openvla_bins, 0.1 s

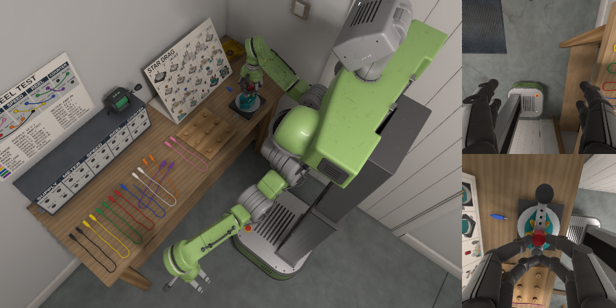R 83 -296 1497, -5 47 88, 87 46 -19, 16, tips 18 -16 146, 18 16 146, -18 5 143, -18 -6 142. L -146 392 1096, -5 46 89, -79 -57 25, 126, tips 18 74 147, 18 -74 147, -18 -74 147, -18 74 147. Base. Camera 1309, 4 -47 -88

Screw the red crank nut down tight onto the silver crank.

126 126 129 125 149 168 1 128 128 128 128 128 128 128 128 128 128 128 128 128 128 128 128 128 128 255 128 128 128 128 128 128 128 128 128 128 128 128 128 128 128
